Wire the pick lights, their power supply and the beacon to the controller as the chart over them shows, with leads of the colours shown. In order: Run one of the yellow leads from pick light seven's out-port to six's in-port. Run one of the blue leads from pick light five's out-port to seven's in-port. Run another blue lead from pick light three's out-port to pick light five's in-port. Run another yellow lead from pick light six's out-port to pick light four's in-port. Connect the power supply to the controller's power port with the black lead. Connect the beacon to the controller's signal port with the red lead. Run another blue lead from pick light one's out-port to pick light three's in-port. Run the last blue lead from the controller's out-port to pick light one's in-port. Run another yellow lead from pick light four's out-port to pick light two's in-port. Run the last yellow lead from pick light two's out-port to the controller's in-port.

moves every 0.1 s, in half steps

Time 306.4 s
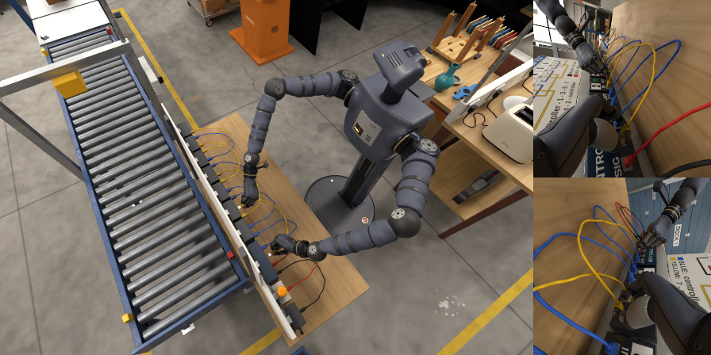C560 R471784376446577465553498415003t515535624i515561626m507545563r490543557l478541552e508697469 L505784322443577472549505413001t515465624i516441625m507456564r490457557l478459552e606700322

Le496504501
R497500500
hold
hold
L500498500
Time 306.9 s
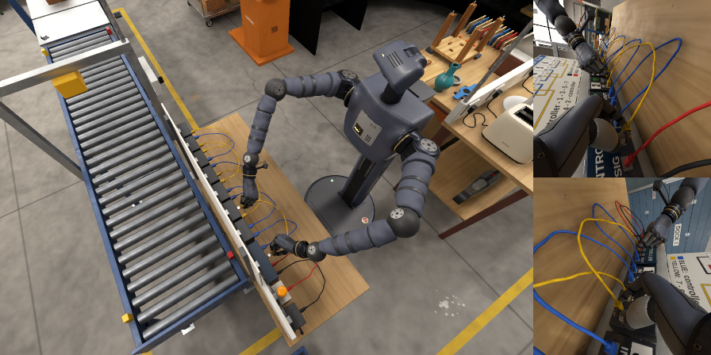C560 R470784376446577465552498415003t515535624i515562626m507545563r490543557l478541552e508697468 L505784321443577472550505413001t515465624i516441625m507456564r490457557l478459552e605700322

hold
hold
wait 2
R499498501497498500500 L494498494507512496500e487510507
R497498503496496498500e494514514 L490498490510520493500e474520511
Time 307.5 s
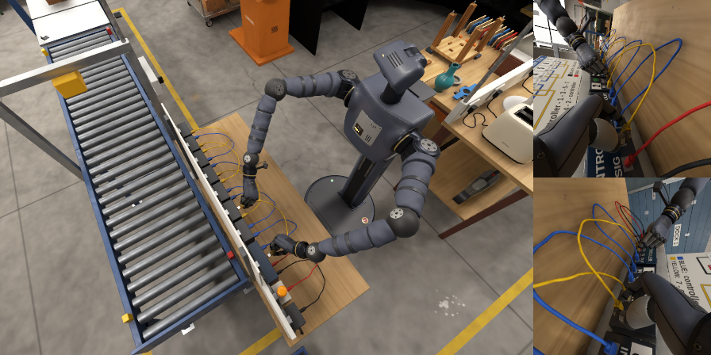C560 R470784376446576465553498415003t515535624i515562626m507545563r490543557l478541552e508698469 L505784321443577473549506413001t515465624i516441625m507456564r490457557l478459552e604701322

R494500500 L492500491507514493500e480520508
R493502498 L492502497503506497500e493514504
R496498496 L494500497e496510501
R499498496 L497500497e500508500
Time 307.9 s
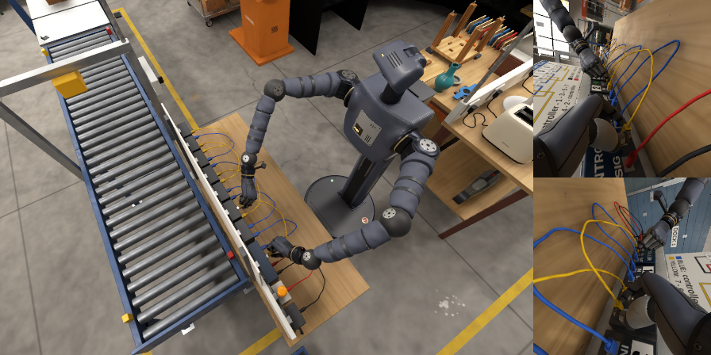C560 R469784376447576463554496416003t515535624i515562626m507545563r490543557l478541552e508699469 L503784320444581482541508409001t515465624i516441625m507456564r490457557l478459552e601704324

R496498496 L494498494e501512499
R492500497 L493500496
R493500498e497510503 L494500497
Re497508506
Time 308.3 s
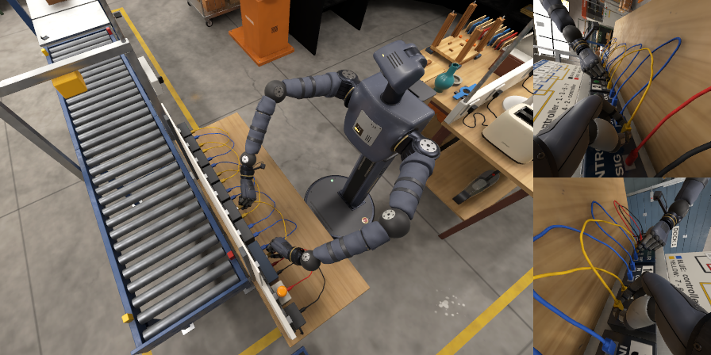C560 R468784375447576463554496416003t516535624i515561626m507545563r490543557l478541552e508700468 L502784319443581482541508409001t516465624i516441625m507456564r490457557l478459552e601706324

Lt500492497i501507498
Ri501491497m500499501 Lt500490497i501509498
Rr500499500 Lt500492497i501507498
Li501508498
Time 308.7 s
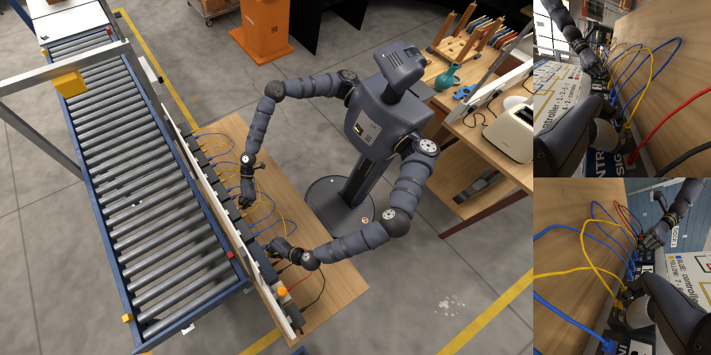C560 R468784375447576463554496416003t516535624i515561626m507544564r490543557l478541552e508700469 L502784319443580482541508409002t516465624i515440626m507456564r490457557l478459552e601706324

Rt501509497i502490497 Lt500489496i502512496
R497502500t501515495i503484495 L499502499t501481494i503519493m500500501
Rt501518493i503481493 L500502497t502472488i505528487
R494502497m500501499r500501499l500501499 L497502494497500503500t503467484i507533483m500499500e507514493
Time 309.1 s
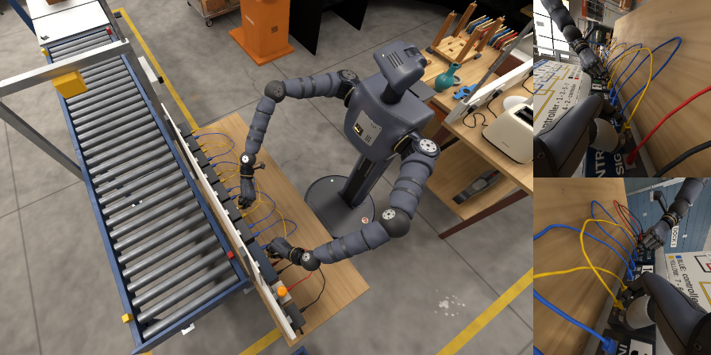C560 R468784375447576463554496416002t516536624i516561626m507544564r490542557l478541552e508700469 L502784319443580482541508409002t516465624i516440626m507456564r490457557l478459552e601706324

R489502494 L493502493494500508500t504464481i508537480r500500499
R485502493t502521492i504477491e500512494 L489504491494500511500m500499499l500500499
R480502491t502525490i505474489 L485506490493500513500t503465482
R478504491t503528488i506471487 L483506488493500513500r500499499
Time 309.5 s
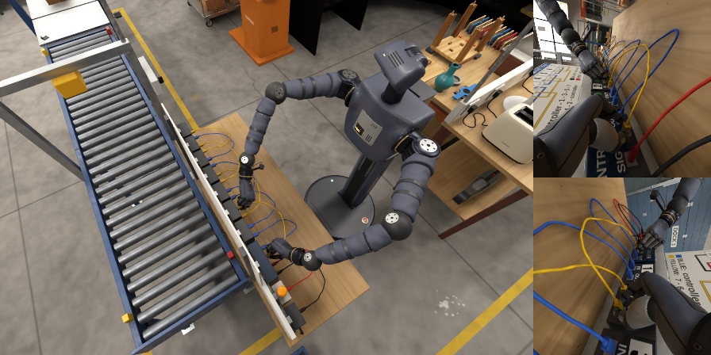C560 R467784374447576463554496416002t517536624i515561626m507545563r490543557l478542551e508702467 L500784318438575479540507409002t517464624i515440626m507455563r490458556l478459551e603710322

R475504491t502531485i506467484 L482504484493498510500
R472506491499502501500t502534483i507464482r500500499 L479504481496498507500e499522501
R468506489t502535482i508463480e499518496 L475506480e494522503
R466508488e500518494 L472508477
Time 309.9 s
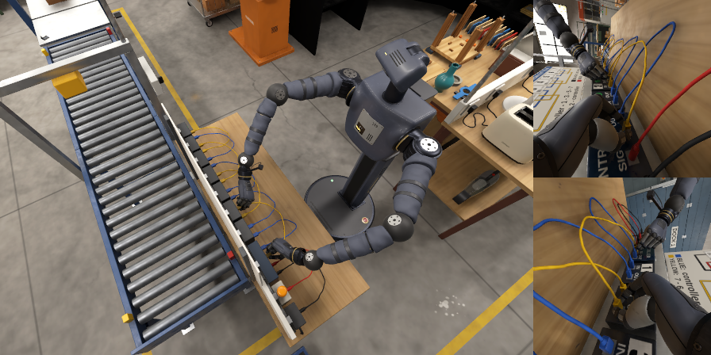C560 R466784373447576462555496416001t518537624i516561626m507545563r490543556l478542551e508704466 L500784317434572477539506408001t518463623i516439626m507455563r490457556l478459551e604713322

R465508489t502534482i507462479e502514493 L472508480
R469506491e500512494 L478508482
hold
hold
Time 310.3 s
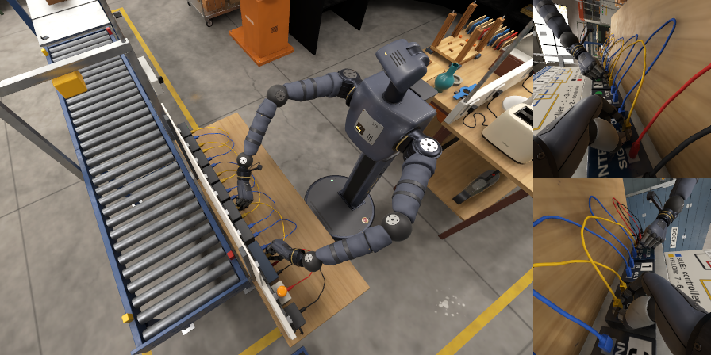C560 R465784373448576462555496417001t519537624i516561626m507545563r490543556l478542551e508705466 L499784317434572477539506408001t519463623i516439626m507455563r490457556l478459551e604714322

hold
R486504497500502500500 L489502491
R499500501500500500500e494494525 L500498500500500500500
R504500502 L503498503
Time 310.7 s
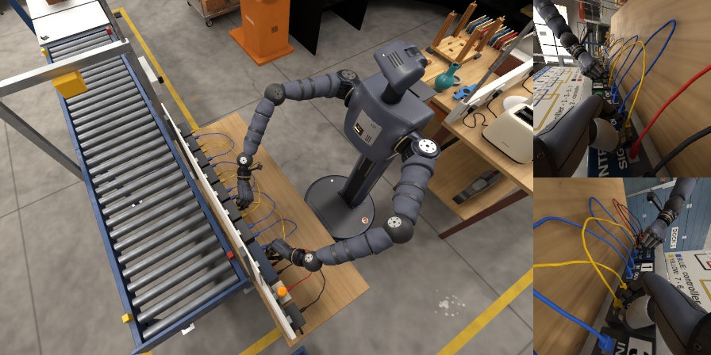C560 R465784373448577462555496417001t517537624i516561626m507545563r490543556l478542551e507704468 L499784317434572477539506408001t518463623i515439626m507455563r490457556l478459551e605713321

R507500504499500501500 L507498504
R507498504
Rt503528487i506468485m500500499
Lt503466482i508538479l500499500
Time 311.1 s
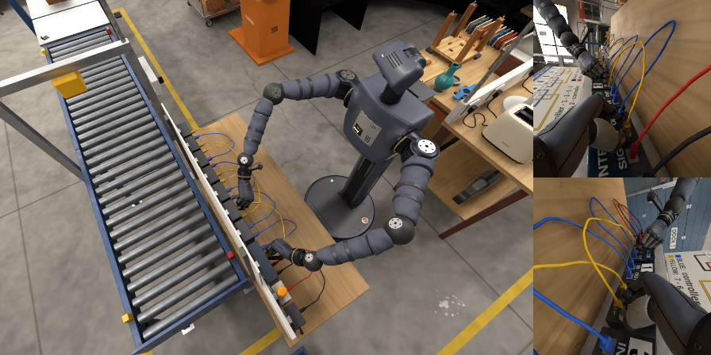C560 R466784374448576461555496417001t516537624i515561626m507545563r490543556l478542551e507704470 L500784317434572477539506408001t517463624i515439626m507455563r490457556l478459551e607712320

Rt504532484i507465482
Rt503526488i505471487 Lt502473488i506530486
R506498503t501509497i502490497 Lt501491497i502511497l500501500
Rt500499500i500501500 Lt500501500i500499500
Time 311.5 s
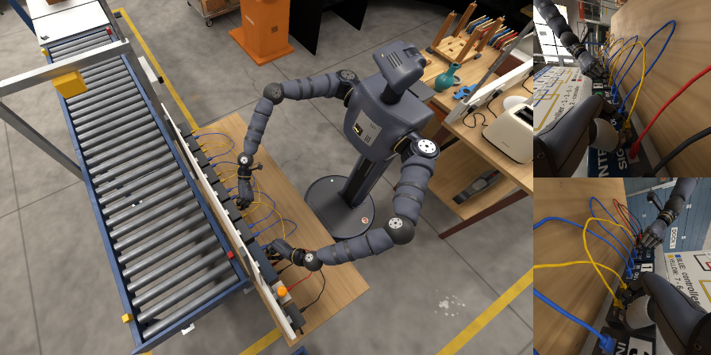C560 R466784374448576461555496417002t516536624i516562626m507545562r490543556l478542551e507704470 L500784317434572477539506408003t517464624i515439626m507455563r490457556l477458551e607712320

Rt500498500i499502500 Lt500502500i500498500
Rt500497500i499503500 Lt500502500i500497500
Rt500497500i499503500 Lt500503499i499497499
Rt500494500i500503499m500498504r500498504l501498502 Lt499505500i499496499m500501505r500502504l501501504
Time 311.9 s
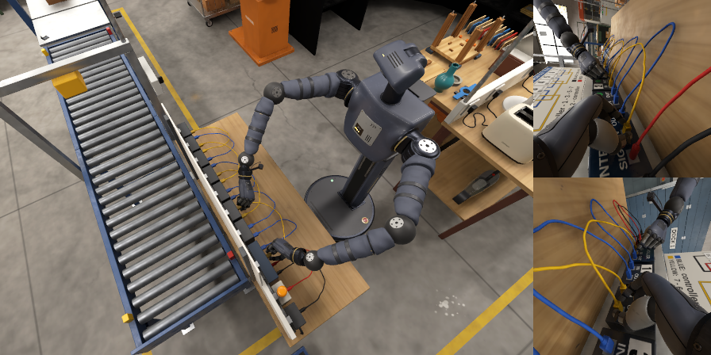C560 R466784374448576461555496417008t516532624i515566626m507545562r490543556l478542551e507704471 L500784317434572477539506408008t517468624i515435626m507455563r490457556l477459551e607712320

Ri500501499m500499507r500499503l500499503 Li500498499m499500504l501501503
Rt499497500m500499505r500498507l501498506 Lt498503501m499500505r500502507l501501505
Ri500499500r500500504l500499504 Li500501500m499499504r500501504
R501498501m499498504r500500504 L503498503m500502505r500500504
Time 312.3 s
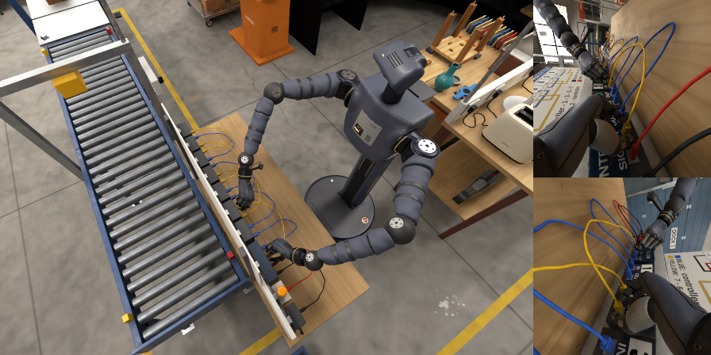C560 R466784374448576461555496417012t515528624i515566625m507543568r490541563l478539557e507704471 L500784317434572477539506408013t515472624i515433625m506455570r490459563l478460556e607712320

R510488507r500500502l500500502 L510488507m500502504r500500502l500500502
R519476515r500500502l501499502 L521476510i500501500m500501504r500500502
R531462523m500501502l501500502 L535462516r500500502l500500502
R542454532t500498500i500501500r500499501 L549454522t500502500i500499500
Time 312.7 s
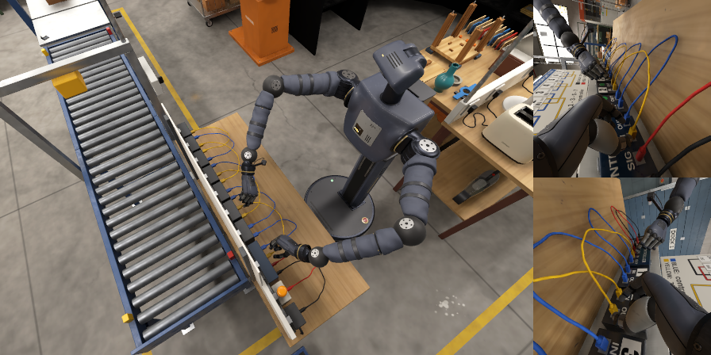C560 R471778378448576461555496417011t515528624i515566626m506542572r490541565l479539559e506699475 L506778320434572477539506408011t515472625i515434626m506457574r490459565l478460558e612707318

R550446541r500499501l500500501 L559446527r500501501l501500501
R555442547m500501501 L569442529
R558442550m500501501 L571442529
R557446551m500501501 L569446529
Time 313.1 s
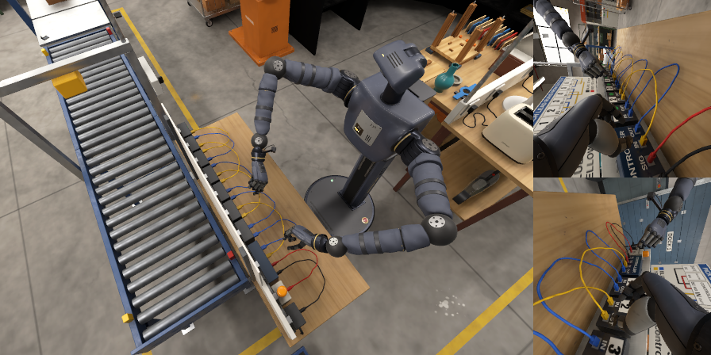C560 R483766388448576461555495417014t515526624i515567626m506543573r490540566l479539559e508686488 L521766326434571477539506408014t515474625i515433626m506457574r490460566l479460559e627695315

R553450547 L563450526e571468496
R546454542 L560454523e572478498
R542458538 L555458520e566484500
R539464535 L549462517e558486503
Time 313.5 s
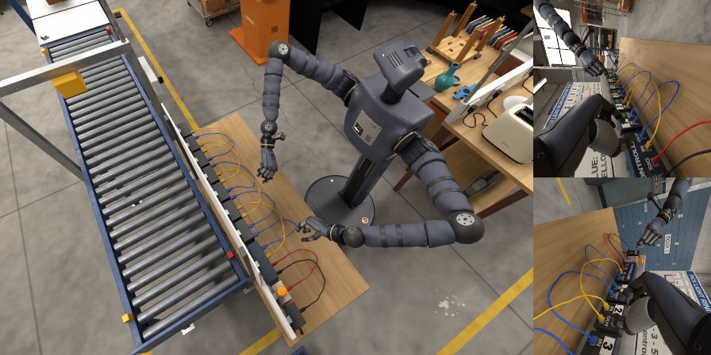C560 R493756397448576461555495417014t515526624i515567626m506543574r490540566l479539559e513676499 L533756331434571477539506408014t515474625i515433626m506456574r490460566l479460559e643690314

R533468532 L542468515e551490504
R529472528 L536472515e544492505
R524478522 L531478512e535494505
R519482517 L525482509e531500504
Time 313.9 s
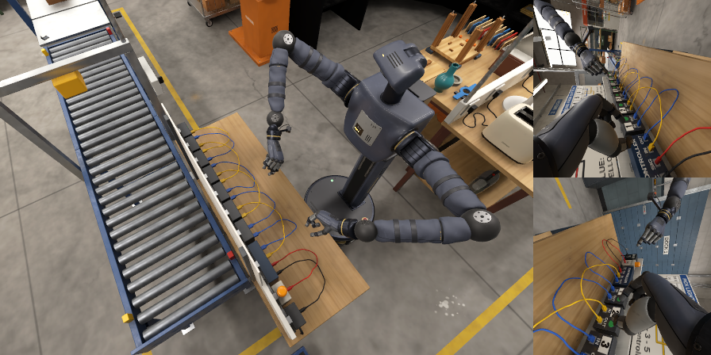C560 R499750403448576461555495417014t515526624i515567626m506543574r490540566l479539559e517669505 L541750334434571477539506408014t515474625i515433626m506456574r490460566l479460559e653688315

R511490512 L515490505e520504500
R504496504
hold
hold
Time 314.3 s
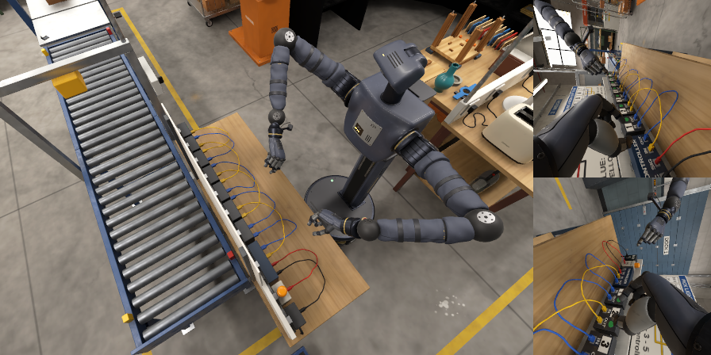C560 R500749404448576461555496417014t515526624i515567626m506543574r490540566l479539559e518668507 L542749335434572477539506408014t515474625i515433626m506456574r490460566l479460559e656688315

hold
L501498501
hold
hold
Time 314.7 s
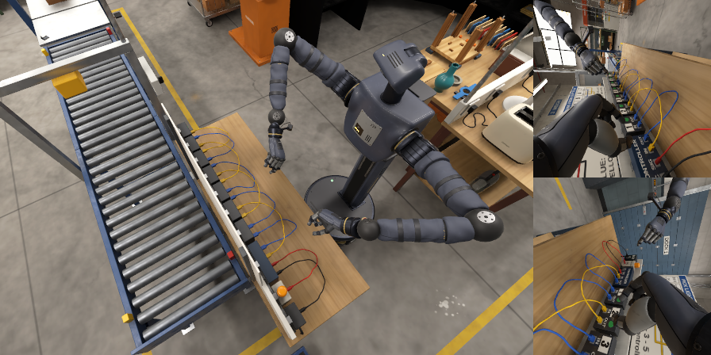C560 R500749404448576461555496417014t515526624i515567626m506543574r490540566l479539559e518668507 L542749335434572477539506408014t515474625i515433626m506456574r490460566l479460559e656688315

hold
hold
hold
hold
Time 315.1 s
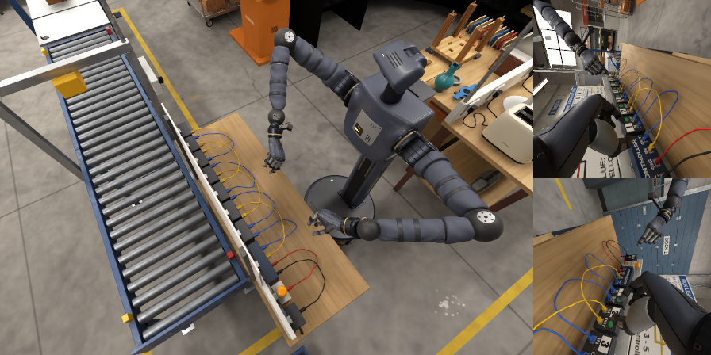C560 R500749404448576461555496417014t515526624i515567626m506543574r490540566l479539559e518668507 L542749335434572477539506408014t515474625i515433626m506456574r490460566l479460559e656688315

hold
hold
hold
hold
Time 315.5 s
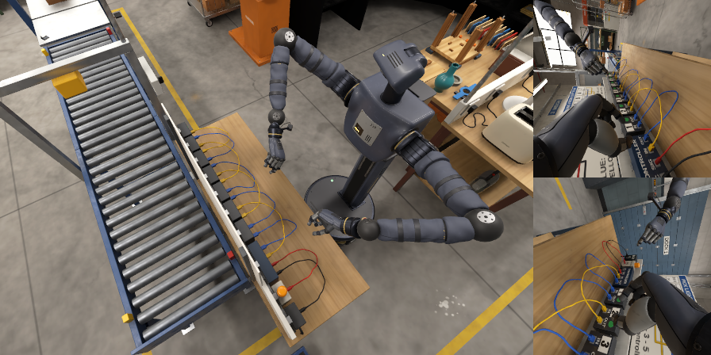C560 R500749404448576461555496417014t515526624i515567626m506543574r490540566l479539559e518668507 L542749335434572477539506408014t515474625i515433626m506456574r490460566l479460559e656688315

done
